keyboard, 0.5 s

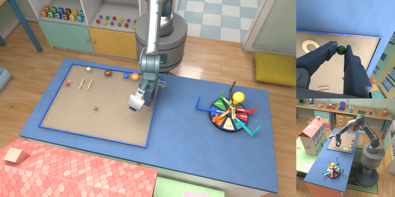R -12 896 577, -6 99 -13, -38 -14 -91, 24. Base. Camera 1009, -1 83 56, 100 1 0

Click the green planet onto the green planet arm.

> d115 r24 w17 x8
